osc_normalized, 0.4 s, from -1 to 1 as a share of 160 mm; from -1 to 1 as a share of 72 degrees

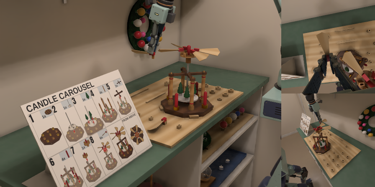R 562 159 291, 27 4 -96, 10 -100 -1, 11. Base. Camera -272 1395 649, 55 -76 -35, -81 -59 0

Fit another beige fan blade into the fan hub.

[-0.272, -0.434, 0.284, -0.002, -0.007, -0.564, 1.00, 0.000, 0.000, 0.000]
